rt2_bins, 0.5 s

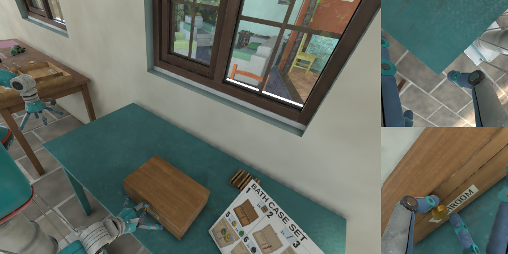R 352 -384 77, 87 -1 -49, -49 0 -87, 25, tips 0 -20 123, 96 0 108, 0 19 123, -96 0 108. L 326 337 158, 0 -13 -99, 0 -99 13, 84, tips 0 15 123, 94 0 111, 0 -83 118, -96 0 108. Base. Camera 108 -699 811, 67 42 -61, 59 -80 10

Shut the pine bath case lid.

0 125 128 131 129 129 128 170 128 122 129 128 128 128 128 130 128 128 128 128 128 128 128 128 128 128 86 128 128 128 128 128 128 128 128 128 128 128 128 128 128 128
